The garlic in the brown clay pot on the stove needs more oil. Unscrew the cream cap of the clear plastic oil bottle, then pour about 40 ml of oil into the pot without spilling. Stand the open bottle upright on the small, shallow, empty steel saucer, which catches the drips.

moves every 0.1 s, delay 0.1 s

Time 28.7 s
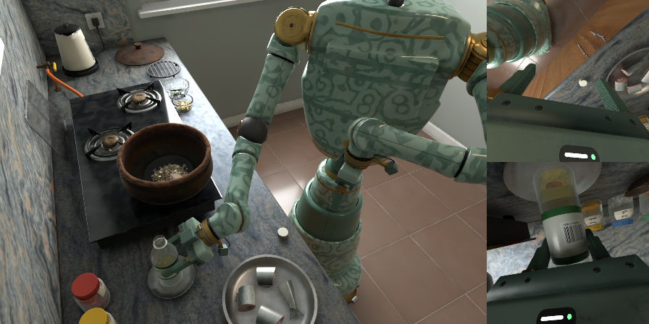C544 R451689350417541463541499409059e508652441 L571674396492600496446493416110e639614366

hold
hold
R500503501501500499531
R501500501502500499535
R509495503
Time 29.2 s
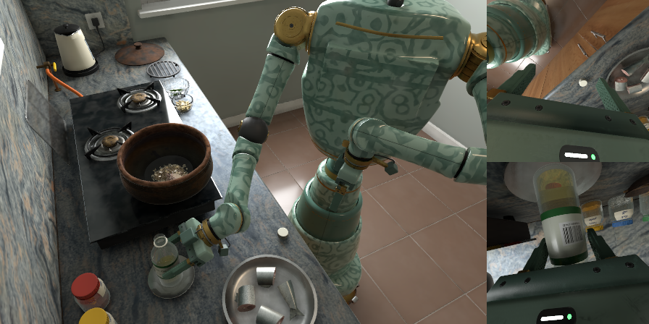C544 R452689350417542463541500409094e509652442 L570674396492600497446493416110e639614366

R520491508500500499507
R530488513
R536482515500500500506
R538474515e518514517
R536467513500500501503
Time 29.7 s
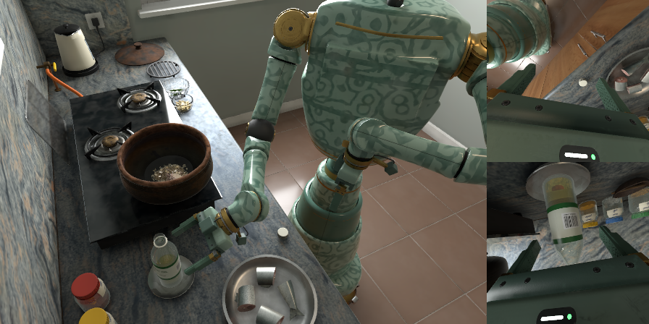C544 R467680357418543463541500409107e516660451 L570674396492600497446493416110e639614366

R530469511
R522476509
R511487505
hold
R500499500
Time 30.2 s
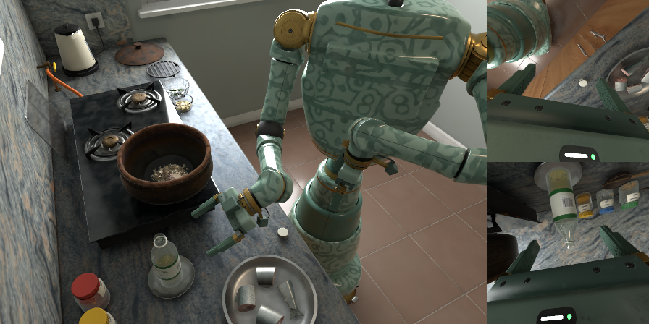C544 R477670362417543463540500409110e523663453 L571674396492600497446493416110e639614366

R500499500500500500500
hold
hold
hold
hold
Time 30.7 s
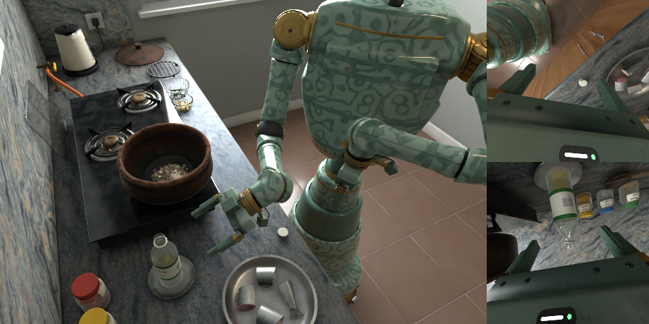C544 R477670362417543463540500409110e523663453 L570674396492600497446493416110e639614366

hold
hold
hold
hold
hold
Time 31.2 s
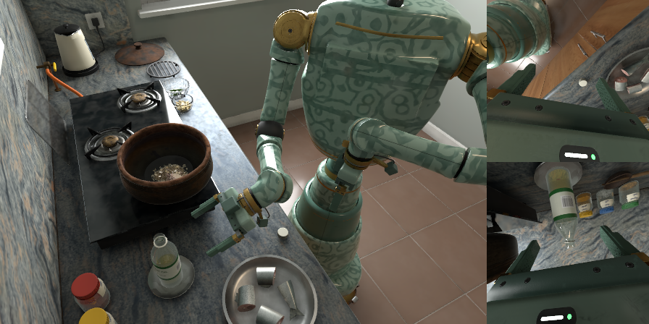C544 R476670362417543463540500409110e523663453 L570674396492600497446493416110e639614366

hold
hold
hold
hold
hold
